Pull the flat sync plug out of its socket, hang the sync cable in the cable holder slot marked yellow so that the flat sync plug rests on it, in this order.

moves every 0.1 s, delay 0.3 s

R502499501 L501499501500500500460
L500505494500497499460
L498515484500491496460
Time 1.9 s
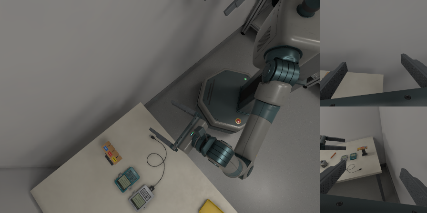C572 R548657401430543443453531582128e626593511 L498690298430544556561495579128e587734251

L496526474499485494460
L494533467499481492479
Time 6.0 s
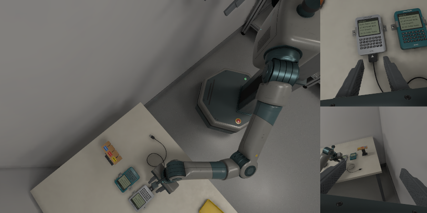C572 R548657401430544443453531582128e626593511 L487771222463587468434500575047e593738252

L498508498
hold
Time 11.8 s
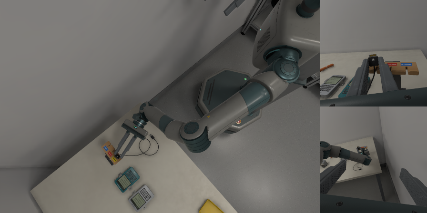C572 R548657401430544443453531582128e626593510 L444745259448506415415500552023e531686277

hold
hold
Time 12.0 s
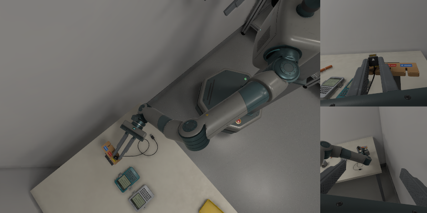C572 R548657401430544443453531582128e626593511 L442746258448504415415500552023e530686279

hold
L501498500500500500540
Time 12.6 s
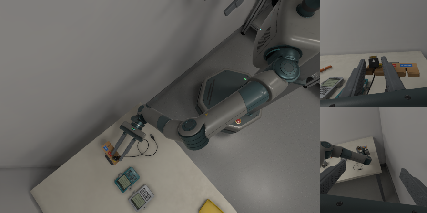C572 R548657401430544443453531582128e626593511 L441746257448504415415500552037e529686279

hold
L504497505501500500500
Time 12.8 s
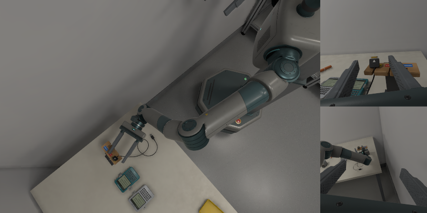C572 R548657401430544443453531582128e626593511 L441746257448504415415500552070e529686279

L509494512503500498500
L515490521506500496500
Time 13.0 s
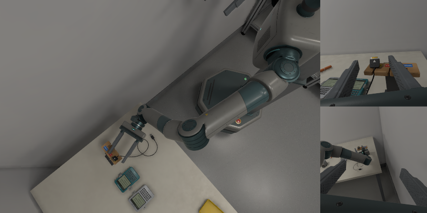C572 R548657401430544443453531582128e626593511 L441746257448504415415500552070e529686279

L519485527508500495500
L522481531509500494500
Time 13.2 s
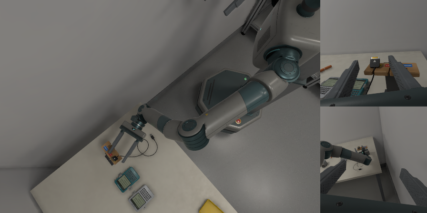C572 R548657401430544443453531582128e626593511 L442746258448504415415500552070e530686279

L522479532510500493500e507478491
L520479530510500493500e506479493
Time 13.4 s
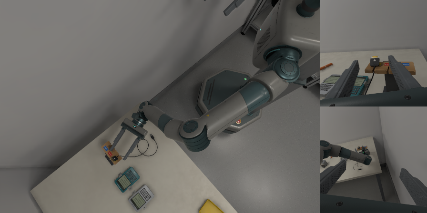C572 R548657401430544443453531582128e626593511 L444744262448509415415500553070e530684278

L517482524508500495500e504483496
L512487517506500496500
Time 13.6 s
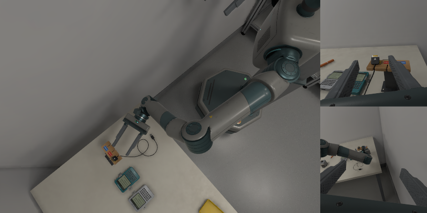C572 R548657401430544443453531582128e626593511 L448741267448516416415500553070e532681276

hold
L503496503
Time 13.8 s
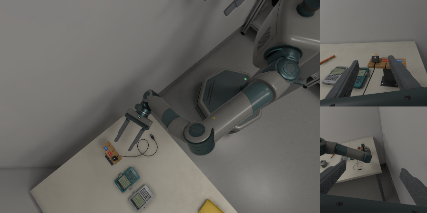C572 R548657401430544443453531582128e625592511 L450739271448522417415500553070e533677274

L502498501500499500500
L501498501
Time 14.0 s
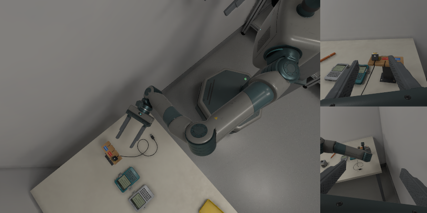C572 R548657401430544443453531582128e626593510 L452736275449527419415500553070e534675273

hold
hold
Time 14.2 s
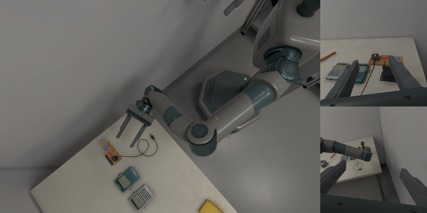C572 R548657401430544443453531582128e626593510 L453736275449528419415500553070e534674273

hold
hold
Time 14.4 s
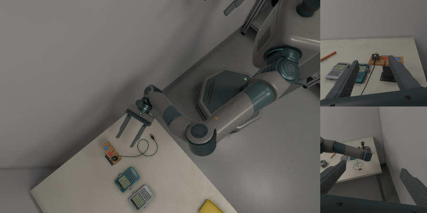C572 R548657401430544443453531582128e626593510 L453736275449528418415500553070e534674274

hold
hold
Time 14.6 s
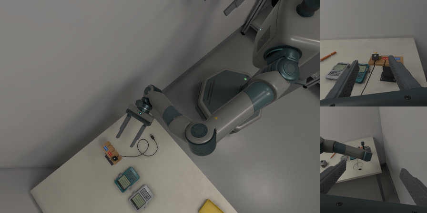C572 R548657401430544443453531582128e626593510 L453736275450528418415500553070e534674274

hold
hold
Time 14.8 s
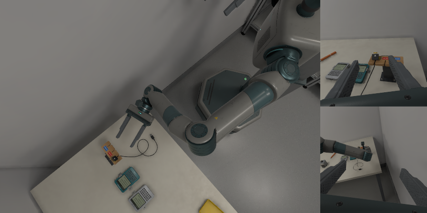C572 R548657401430544443453531582128e626593510 L453736275449528418415500553070e534674274

hold
hold
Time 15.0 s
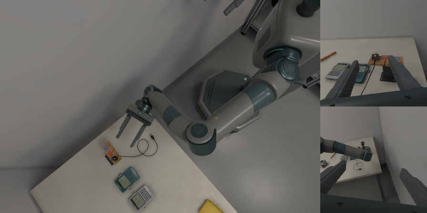C572 R548657401430544443453531582128e626593510 L453736275449528418415500553070e534674274

hold
hold
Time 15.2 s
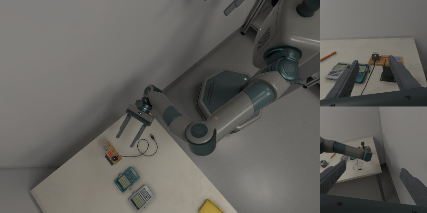C572 R548657401430544443453531582128e626593510 L453736275449528418415500553070e534674274

done
